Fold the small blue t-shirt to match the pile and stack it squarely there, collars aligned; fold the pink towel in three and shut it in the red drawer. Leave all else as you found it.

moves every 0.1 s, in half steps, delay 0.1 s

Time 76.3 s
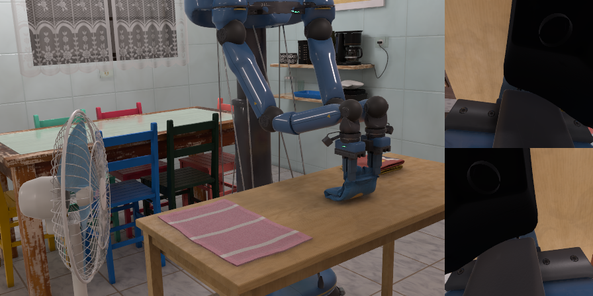C513 R602616639500600500550500414010e543572692 L627616654500600500450500586011e611572731

R500448500e502458498 L500448502e500458500
R500456500e502458498 L500456500e500460500
R500460500e500460500 L500462500e500460500
R500460500e500460500 L500460500e500460500
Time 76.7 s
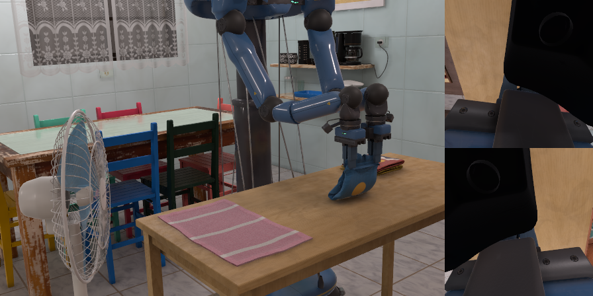C513 R602607639500600500550500414010e543563692 L627607654500600500450500586011e611562731

R500458500e500458500 L500458500e500460502
R498458500e500458500 L500460500e500460502
R498460500e500458500 L500460502e500460502
R500460500e500458500 L500460502e500460502
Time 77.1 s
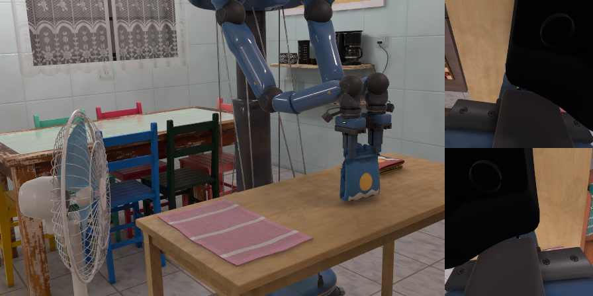C513 R602597639500600500550500414010e543553692 L627597654500600500450500586011e611553731

R500458500e500458500 L500458500e500460500
R500458500e500458500 L500458500e500460500
R500460500e500460500 L500460500e500460502
R500468500e500460500 L500468502e500462502
